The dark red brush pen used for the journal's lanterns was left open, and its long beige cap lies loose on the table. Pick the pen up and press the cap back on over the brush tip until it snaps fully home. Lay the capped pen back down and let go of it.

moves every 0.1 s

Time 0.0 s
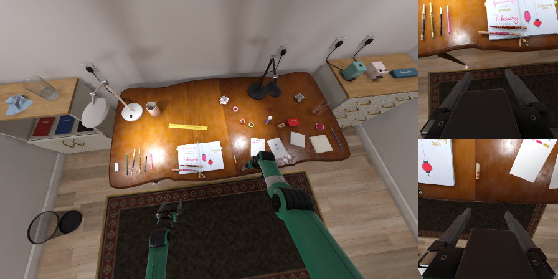C568 R563717285500600500599500512080e560613242 L450716239494588548599500512080e460629159

hold
B502501494
B506502480
B513504461
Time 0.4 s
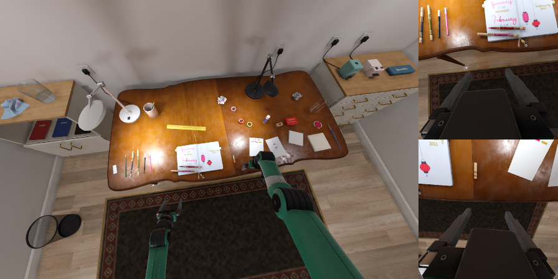C568 R563713285500600500599500511080e559609242 L449712241495588548599500511080e459625159

B518506445
B521507437
B520507438
B517505447
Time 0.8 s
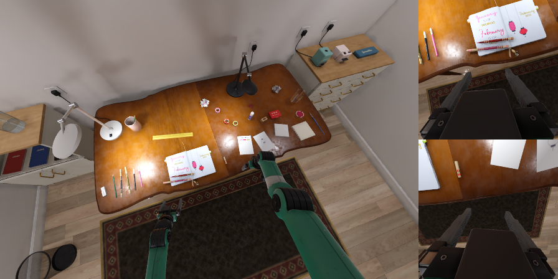C569 R565715289500600500599500511080e561610246 L451714245495588548599500511080e461627162

B512504463
B506502483
hold
hold
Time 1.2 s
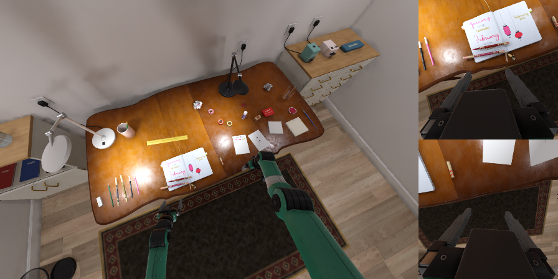C569 R560717289500600500599500513080e558613245 L447716243494588547599500513080e458629162

hold
hold
hold
R499500501 L495497506502500502500
R497500502501499500500 L489493514505499505500
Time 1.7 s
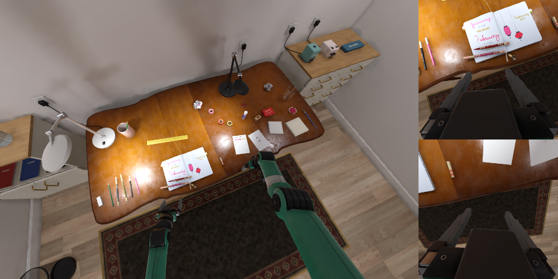C569 R560717289500600500599500513080e557612246 L447716244493587549599501513080e458629162

R495500505503499500500 L480486527510499509500
R493500507504498500494 L473480538514499512494
R491500507504498501500 L469472546517500515500
R490500509505498501490 L469465552520501516490
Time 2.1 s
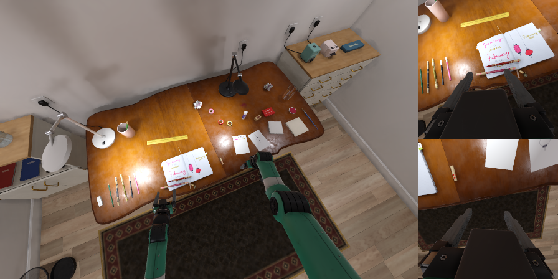C569 R558717291499600504599500515070e556614243 L438708257481576562598513514070e458630166

R489500509505498501500 L473459553521503516500
R489500509506498500495 L478455553522505516495
R488499509506498501500 L484451553522508516500
R487498509506497501496 L491449552522510516496
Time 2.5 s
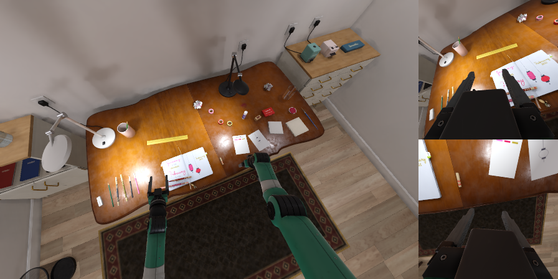C569 R554717294499599510599499517065e555617241 L431695273473556579595526514065e457631172

R486498510506497501500 L500447551522513515500
R486497510506497501495 L507448549521515514495
R488497508506498501500 L512456539517516512500
R489497506505498501500 L515467529512515510500
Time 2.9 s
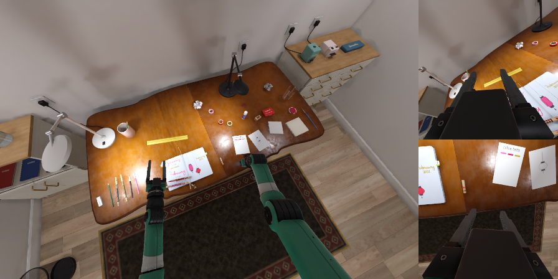C569 R549716297497598518598499520056e553619238 L433675292482528594591542505056e456632179

R490497505504498501500 L517475522509514508500
R491497505504498501495 L518478521507514507495
R488496506505498501500 L526477523507519509500
R484495507507497502496 L537478525507526511496
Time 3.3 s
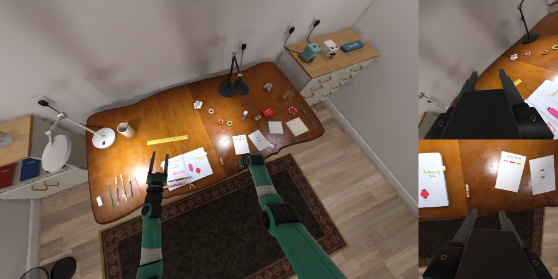C569 R545714299496597523597499523047e552621235 L440667300499518598586551492047e455632184

R480493508508496502500 L545486522503532513500
R480491508508496502496 L548498515498534513496
R480490507508496502500 L544513505491533513500
R480490506508496503496 L537525496486532513496
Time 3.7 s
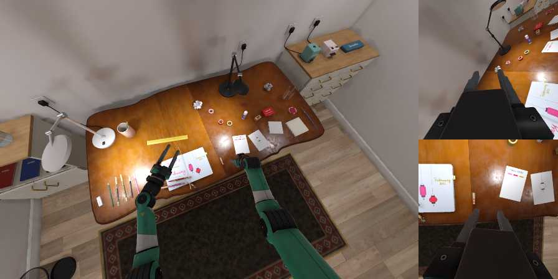C569 R538711302492594532596499527039e550623230 L456667305534523591567562459039e452631192

R480490504508496503500 L526535486481529513500
R480489504508496503496 L514541479476526513496
R481488503508497503500 L502544471472521513500
R482488502507497503495 L491544467469518513495
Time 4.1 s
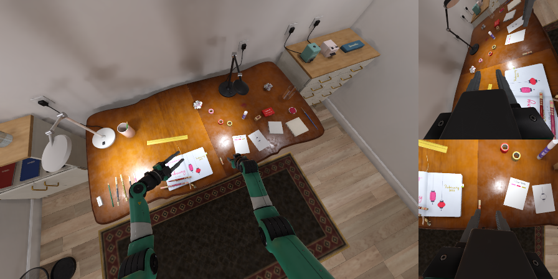C569 R531707303487590541595499531030e549626224 L461681297552553567541554426030e448629201

R483488502507497503500 L480542461468514514500
R483488501506496502496 L471538458466510514496
R484488501506497502500 L464532455466506515500
R485488499506497502496 L461525456467503514496
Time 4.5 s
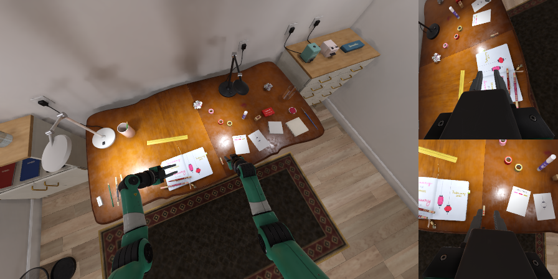C569 R525703304483587547594499535022e549628220 L451694282547581533524524406022e444627208

R488490499505498502500 L465516463473501512500
R491493499503498502500 L473509472480500509500
L484504484489500506500
L493502493
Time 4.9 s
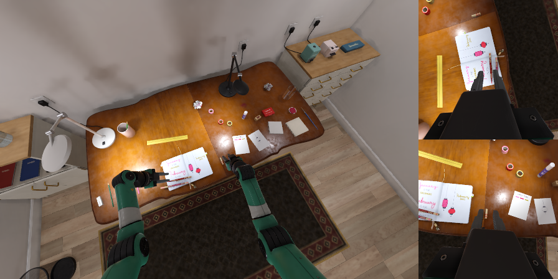C569 R522701303481585550593500537022e549628217 L442698273539591514523505403022e442625211

hold
R500500500
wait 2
R500502500 L500502500
R500507500e500508499 L500507500e500507501
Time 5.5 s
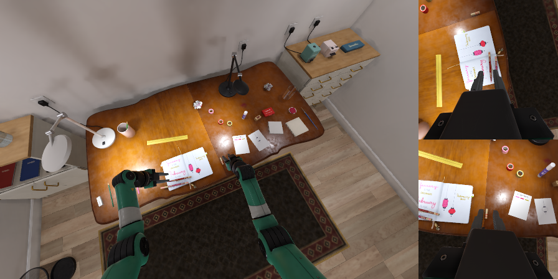C569 R522701303480585549593500537022e549628217 L442698273538591514522505403022e442625212

R500514500e500515499 L500514500e500515501
R500522500e500523499 L500522500e500522501
R500528500e500525500 L500528500e500524501
R500532500e500525502 L500532500e499525502
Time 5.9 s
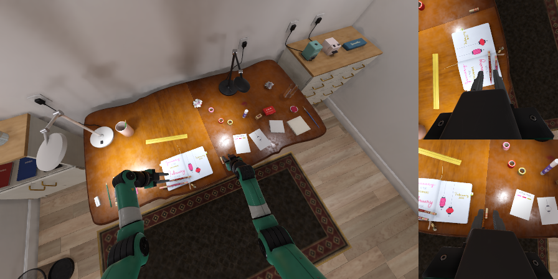C569 R524701300480585549593500537022e551628214 L444698269538591514523505403022e444624208

R500530500e500526501 L500530500e500525502
R500527500e500526500 L500526500e500525501
R500524501e500526499 L500525500e500525500
R500525500e500526499 L500525500e500525500
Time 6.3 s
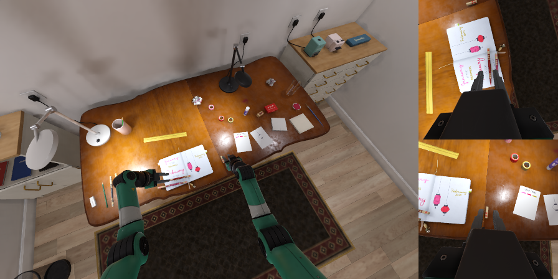C569 R522700300481585550593500537022e547626214 L441697270538591513522505403022e440622210

R500525500e500526499 L500526500e500525501
R500526500e500526499 L500526500e500525501
R500526500e500526499 L500526500e500525500
R500525500e500526499 L500525500e500526500
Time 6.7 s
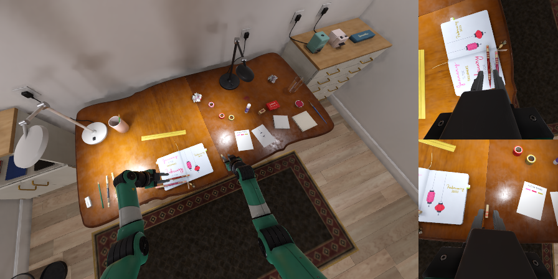C569 R523702300481585550593500536022e549629214 L443699270538591513522505403022e441625209

R500525500e500526499 L500525500e500526500
R500525500e500526499 L500525500e500526500
R500525500e500526499 L500525500e500526500
R500525500e500526500 L500525500e500526500
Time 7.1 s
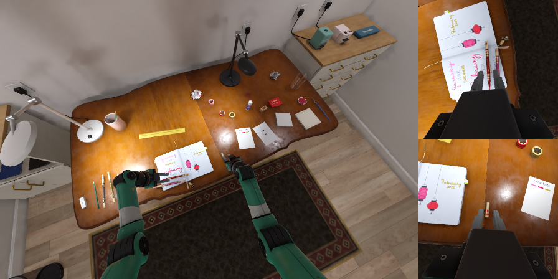C569 R525701300480585549593500537022e551629215 L444698270538591514523505403022e444625209

R500523500e500526499 L500523500e500526500
R500519500e501526497 L500519499e501526499
R500512500e501518497 L500511500e501518499
R500505500
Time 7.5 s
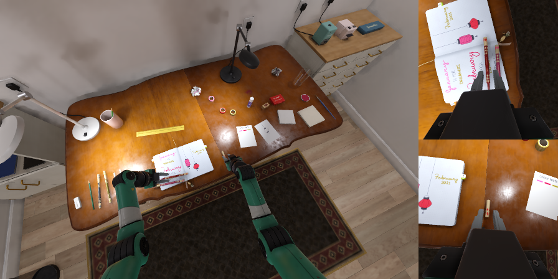C568 R523699302481585550593500536022e548628215 L442696272538591513521505402022e441624211

hold
L500501500
R500501500
hold
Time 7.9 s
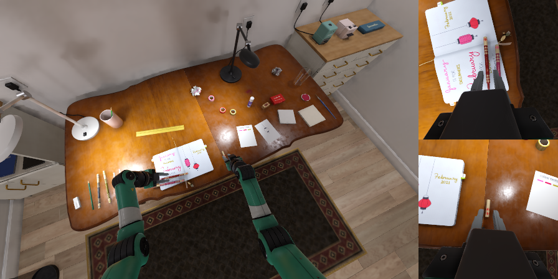C568 R523699302481585550593500536022e548627215 L442696272538591513521505402022e441623211

hold
R499504501 L500504501
R499508503 L501508502
R498515505 L501515503500501499500
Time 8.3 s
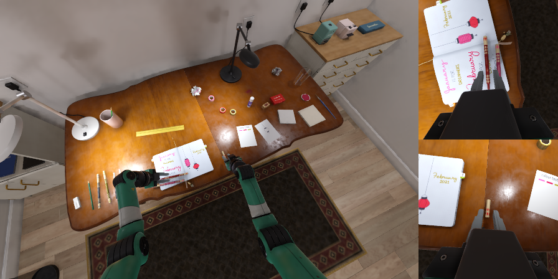C568 R522700303481585550593500536022e548626216 L442698273538591513521505402022e441623212

R497519506 L502519504500502499500
R497520506 L502521503
R497517505501501500500 L502518502
R499512503 L502513501500500500500
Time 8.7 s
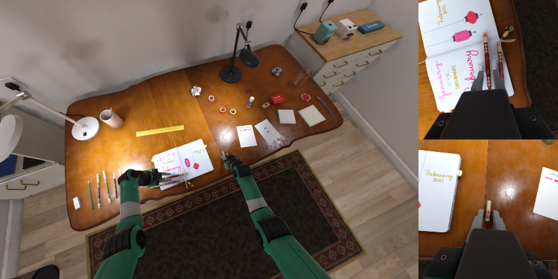C568 R522706305481585550593500536022e546624222 L443704274540591512520505402022e439620217

R500508501 L502508500
R500504501 L501504500
hold
L500501500
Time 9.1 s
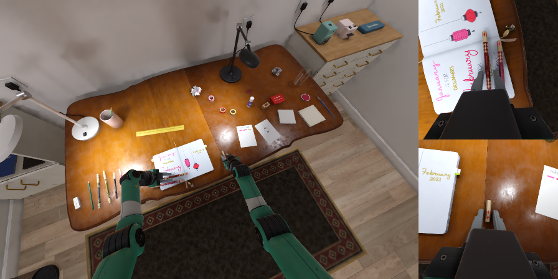C568 R521709305481584551594500535022e546623224 L443706274540591512520505402022e438619218

R500500500500500500478 L500500500500500500478
hold
L500500500
hold
hold
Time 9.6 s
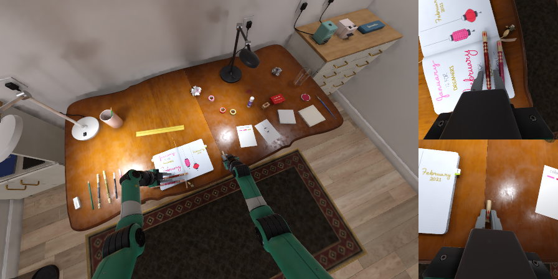C568 R521708305481584551594500535011e546623224 L443706274540591512520505402022e438619218

hold
hold
hold
hold
hold
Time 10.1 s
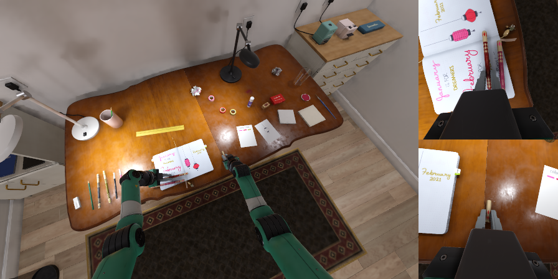C568 R521708305481584551594500535011e546623224 L443706274540591512520505402011e438619218

R500495500 L500495501
R499489500 L500488501
R497479499500500502500 L502479504500498500500
R492473498500500504500 L506472510500494500500
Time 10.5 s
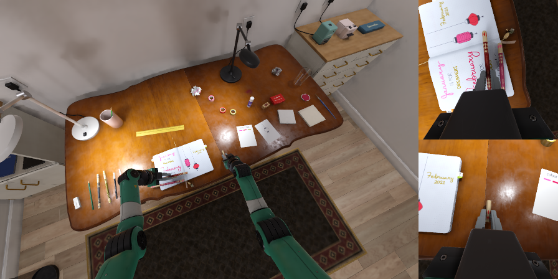C568 R521704305481584551594501535011e546624222 L443701275539591513521505402011e439620216

R481474495501500509500 L514473524500485498500
R469479492503500514500 L523477539501477495500
R461484489504501520500 L531481551501470490500
R459485488504502522500 L537482556501466487500
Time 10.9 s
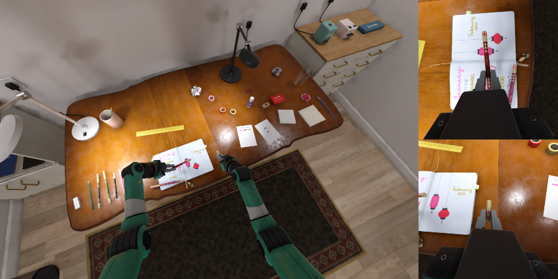C568 R510696302467578553593515534011e547627215 L452693288540588524547503412011e443621217

R461485488503503523500 L540481556500464484500
R464484488503503523500 L542480554500464482500
R468484487502504522500 L542478551499465480500
R472482488502505521500 L543477548498466479500
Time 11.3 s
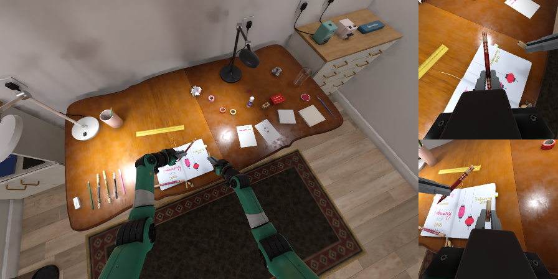C568 R499692298452567557588536532011e548628209 L465687304544581539576490436011e447617224

R476482489501506521500 L543476544497467477500
R481482490501506520500 L543475540497468476500
R486483491501507519500 L541475535496470475500
R489484493500507517500 L538477530496473476500
